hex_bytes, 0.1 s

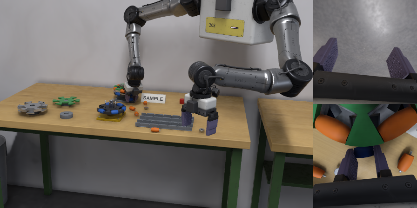R -129 606 1970, -19 91 36, 89 0 45, 33. L 148 435 1122, 0 100 0, 67 0 -74, 94. Base. Camera 645, 1 31 95, 100 -2 0

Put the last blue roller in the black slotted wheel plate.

81F7AA7338257E2791C4D800800800800800800000800800800
